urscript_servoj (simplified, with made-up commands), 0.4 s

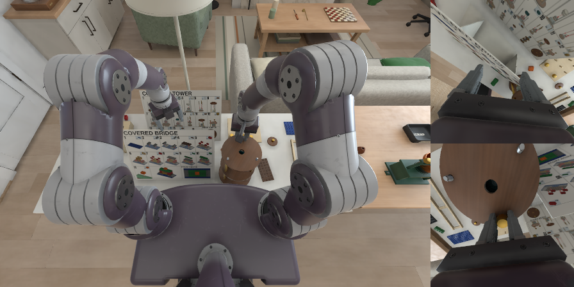R joints -15 8 33 110 -1 29 24, 367 -108 1004, 1 0 -100, 14 99 0, 25. L joints -1 2 46 88 0 44 -148, 417 184 1035, -1 0 -100, 53 -85 0, 80. Torso joints 769. Base. Head 0 62. Camera 6 1 1626, 47 0 -88, 0 -100 0
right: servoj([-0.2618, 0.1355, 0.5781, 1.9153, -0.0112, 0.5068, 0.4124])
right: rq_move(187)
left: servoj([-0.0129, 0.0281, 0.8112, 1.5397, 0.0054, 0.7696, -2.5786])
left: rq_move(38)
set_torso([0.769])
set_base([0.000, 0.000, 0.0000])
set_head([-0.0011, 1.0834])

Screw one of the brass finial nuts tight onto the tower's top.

right: servoj([-0.2602, 0.1362, 0.5775, 1.9139, -0.0122, 0.5103, 0.5601])
right: rq_move(216)
left: servoj([-0.0138, 0.0277, 0.8112, 1.5398, 0.0050, 0.7696, -2.5774])
